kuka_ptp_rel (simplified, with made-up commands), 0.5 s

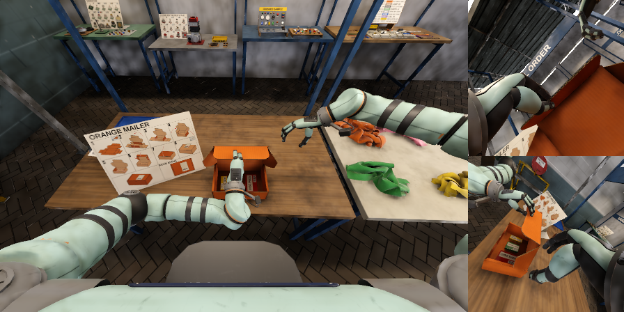R joints 67 71 -73 90 -64 60 111, 474 -217 1080, -12 19 -97, 34 93 14, 49, tips 13 8 104, 18 70 105, 3 70 105. L joints 42 18 -84 103 -19 -116 132, 433 -14 1039, 89 1 -46, -46 -1 -89, 0, tips 12 -36 104, 16 -47 105, 4 -48 106. Torso joints 372. Base. Head 0 50. Camera 78 -1 1497, 62 0 -79, 0 -100 0

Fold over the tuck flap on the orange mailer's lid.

R: PTP_REL {A1 0.00, A2 -0.12, A3 0.00, A4 -0.30, A5 0.05, A6 0.17, A7 -0.21}
R: GRIP(48.8)
L: PTP_REL {A1 -1.96, A2 -4.32, A3 -4.94, A4 -17.72, A5 -12.36, A6 -0.57, A7 13.61}
L: SET_thumb({thumb_x -1.3, thumb_y 8.6, thumb_z 4.4})
L: SET_index({index_x 0.7, index_y -7.3, index_z 4.1})
L: SET_middle({middle_x -0.8, middle_y -6.2, middle_z 3.0})
